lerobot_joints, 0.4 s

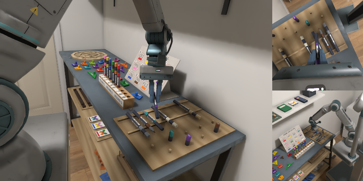R joints -30 33 3 106 -15 53 -34, 469 212 96, -5 -25 -97, -98 22 0, 12. Torso joints 518. Base. Camera 202 -280 391, 33 84 -43, 94 -33 7
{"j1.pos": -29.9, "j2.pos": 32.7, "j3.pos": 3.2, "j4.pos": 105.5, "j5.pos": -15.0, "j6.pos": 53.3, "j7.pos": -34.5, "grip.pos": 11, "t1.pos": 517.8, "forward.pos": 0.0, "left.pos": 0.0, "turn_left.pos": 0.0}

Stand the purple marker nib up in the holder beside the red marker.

{"j1.pos": -27.8, "j2.pos": 27.0, "j3.pos": 6.1, "j4.pos": 110.4, "j5.pos": -5.3, "j6.pos": 44.0, "j7.pos": -29.5, "grip.pos": 0, "t1.pos": 517.8, "forward.pos": -0.1, "left.pos": 0.1, "turn_left.pos": 0.0}
